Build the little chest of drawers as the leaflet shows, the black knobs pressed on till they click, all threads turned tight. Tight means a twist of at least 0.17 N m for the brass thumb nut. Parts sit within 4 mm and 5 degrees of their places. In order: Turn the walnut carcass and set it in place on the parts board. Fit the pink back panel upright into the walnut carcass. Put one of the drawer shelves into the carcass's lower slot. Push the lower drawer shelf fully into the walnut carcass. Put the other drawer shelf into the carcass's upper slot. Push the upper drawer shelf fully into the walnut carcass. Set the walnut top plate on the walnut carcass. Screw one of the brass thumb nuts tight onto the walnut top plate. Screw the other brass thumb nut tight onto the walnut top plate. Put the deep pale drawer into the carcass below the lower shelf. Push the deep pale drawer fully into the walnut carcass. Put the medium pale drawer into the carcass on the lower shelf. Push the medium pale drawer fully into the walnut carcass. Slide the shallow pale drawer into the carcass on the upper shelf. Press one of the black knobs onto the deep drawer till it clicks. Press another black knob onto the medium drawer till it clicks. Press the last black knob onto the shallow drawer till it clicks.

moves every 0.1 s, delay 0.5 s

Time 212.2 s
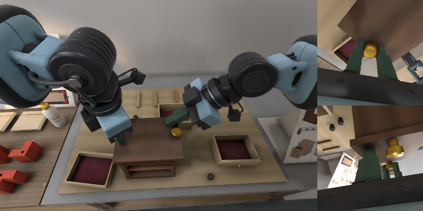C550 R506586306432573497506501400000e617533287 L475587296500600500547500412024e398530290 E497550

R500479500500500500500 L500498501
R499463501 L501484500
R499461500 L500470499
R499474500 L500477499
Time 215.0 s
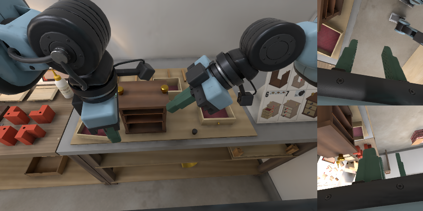C550 R506571306432573497506501400000e617527285 L475578295500600500520500402044e399527289 E497550

hold
R502503507502496498522 L500493500500495500500
R505506516505491495500 L500485500500489500500
R508510527510485491500 L499476500500481500500
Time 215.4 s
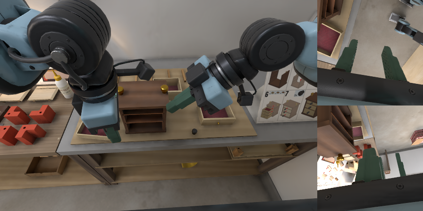C550 R506571306432573497506501400000e617527285 L475578295500600500520500402044e399527289 E497550

R511514536513479488500 L498471500500474500500
R513516540514477487500 L495478500500471500500e497482492
R513516542515476486500 L492489500500471500500e493486491
R513515543515476486500 L490496500500471500500
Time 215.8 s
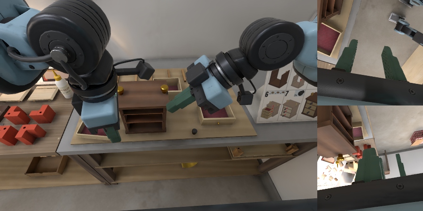C550 R506572307433574496508502400005e617528286 L475577295500600500523500403044e398527289 E497550

R513514544515476486500 L489499500500470500500
R514515544515476486500e473496513 L489500500500470500500
R514515544516476486500 L489500500500471500500e491494491
R514514544516476486500 L489500499500471500500e490493490
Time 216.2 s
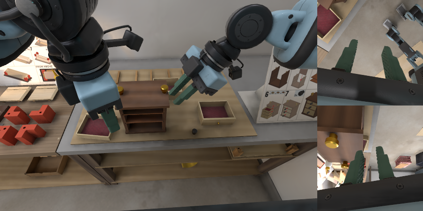C550 R510577321447585493537515408022e609530292 L474566295500600500556500417044e398520287 E497550

R513513545516476486500 L489500499500470500500e491495491
R513514545515476486500 L489501500500470500500e491498492
R512514545515477486500 L489500500500471500500e490495490
R511521537514479487500 L489500500500471500500
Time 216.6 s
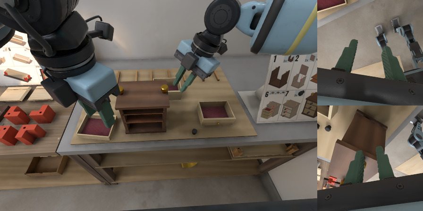C550 R516583340467594497571522433022e598529298 L469565295500600500586500450044e394517283 E497550

R508527529513482489500 L489499500500471500500
R505537518510485492500 L489500500500470500500
R502542509508489494500 L489500500500470501500
R501536503506493496500 L489500500500470501500e493494490
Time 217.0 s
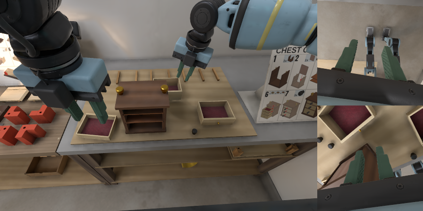C550 R521589360486598510593517468022e587530303 L465566295500600500600500493044e390515279 E497550

R500524501504495497500 L490500499500471500500e492494489
R500512500 L489500499500471500500e493496490
L489500500500471500500e492497490
L489500500500470500500
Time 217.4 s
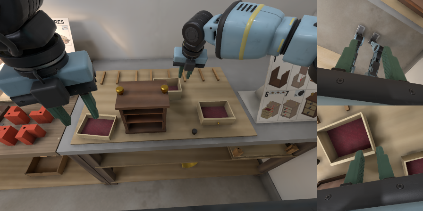C550 R525601372497597525600504497022e581536305 L460566295500600500593500537044e386514275 E497550

L489500499500470500500
L489500500500471500500
L489500500500471500500
L489500500500470500500e495496490
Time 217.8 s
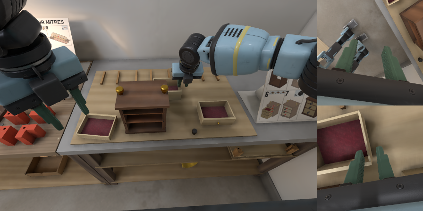C550 R525612373499595531600499505022e581541306 L455566295499600499567501574044e382512271 E497550

L489500500500470500500e493502492
L489500499500471501500e492507495
L489501499500471501500
L489500500500471500500
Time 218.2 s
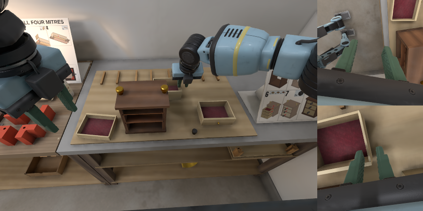C550 R525612373499595531600500505022e581541305 L450565295500600499528501596044e379511267 E497550

L489500500500470500500
L489499500500470501500
L489500500501471501500e493509495
L489500500501471500500e492507492
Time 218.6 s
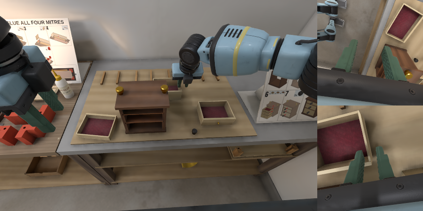C550 R525613373499595531600500505022e581541306 L445566295500600499484501599044e375513263 E497550

L489500500500470500500
L489499500500470500500
L489500499500471500500
L489500500500471500500e493509494
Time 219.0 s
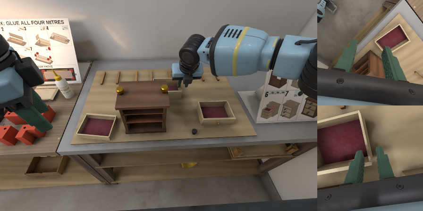C550 R525613373499595531600500505022e581541306 L441566295500600499442501581044e372514260 E497550

L489500500500470500500
L489501500500470500500
L489500500500471501500
L489500500500471501500
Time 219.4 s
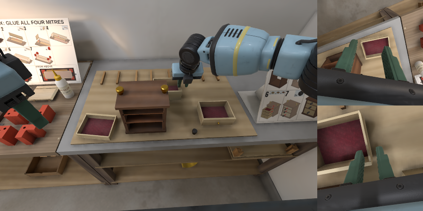C550 R525612373499595531600500505022e581541306 L436565295500600499412500548044e369516256 E497550

L490500500500471500500
L489500500500470500500
L489500499500470500500
L489500499500470500500
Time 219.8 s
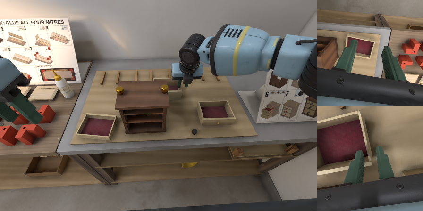C550 R525612373499595531600500505022e581541305 L431566295500600500400501505044e366519253 E497550

L490501500500471500500
L492505500500471501500
L494510500500472501500
L497512500500479500500
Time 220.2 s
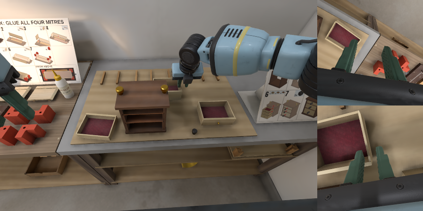C550 R525612373499595531600500505022e581541305 L426566295500600500408500461044e364520250 E497550

L499510500500486500500
L500506500500493500500
L500502500
hold
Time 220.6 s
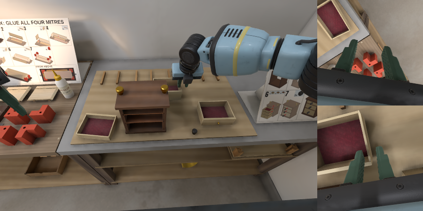C550 R525612373499595531600500505022e581541306 L422566294500600500435500424044e362522247 E497550

L500500500500500500500
R499501500
R498506501500500501500
R496511503
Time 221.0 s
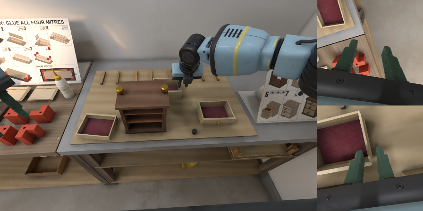C550 R525612373499595531600500505022e581541305 L421571294500600500454500411044e362524246 E497550

R497514502
R499514500
R501513500
R500512500e498504500
R500508500e498501500
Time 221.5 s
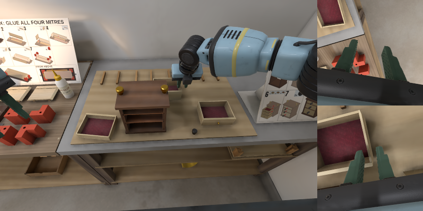C550 R524614374498595531600500505022e581542306 L421571294500600500454500411044e362524246 E497550

hold
R500500500
R500501500500500500478 L500500500
hold
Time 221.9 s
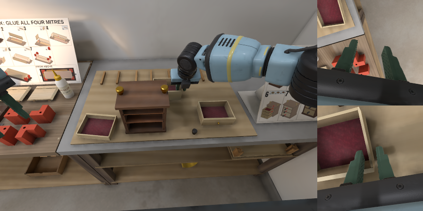C550 R524620374498595531600501505022e579546306 L421571294500600500454500411044e362524246 E497550

hold
hold
hold
hold
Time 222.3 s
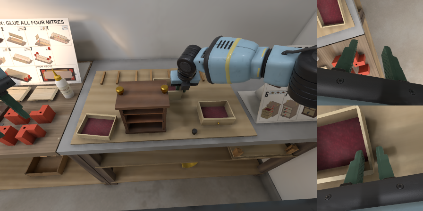C550 R524621374498595531600501505022e578546306 L421571294500600500454500411044e362524246 E497550

R500490500
R500479500
R499463500
R499452500500500501500e507475497
R500446500e506471496
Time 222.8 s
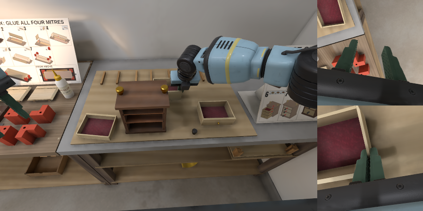C550 R524622374498595531600501505004e578546306 L421571294500600500454500411044e362524246 E497550

R500446500e504472495
R500445500e502474495
R500447498e501475495
R498452494e502476493
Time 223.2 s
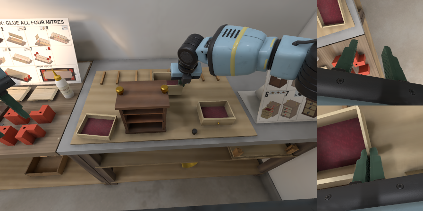C550 R523610374498595531600501505004e580542306 L421571294500600500454500411044e362524246 E497550

R496458488e503478493
R494465481e505480493
R492472475e508483492
R489480467e509484492
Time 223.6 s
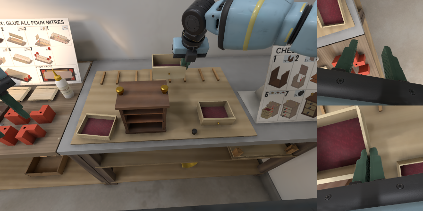C550 R524586374497595531600501505004e581530304 L421571295500600500454500411044e362524246 E497550

R487487460e511486491
R486492455500500501500e511486491
R485498451e510489492
R484499448e506489493
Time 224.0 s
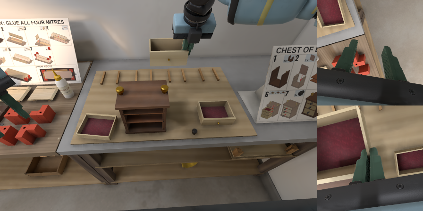C550 R522569367498595531600500505004e583520301 L421571295500600500454500411044e362524246 E497550

R483500448e502489494
R483499447e498488495
R483500448e495488496
R484504451e492489497
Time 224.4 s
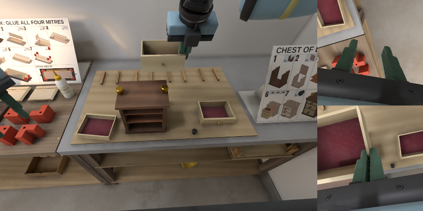C550 R517564349498595532600501505004e587513297 L421571294500600500454500411044e362524246 E497550

R486508455499499501500e490492498
R488514461
R490520467
R491528475
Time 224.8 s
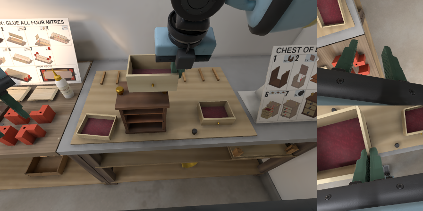C550 R510564326498595532600500505004e588508295 L421571295500600500454500411044e362524246 E497550

R494535482
R497543489e485515510
R498549494
R499552497
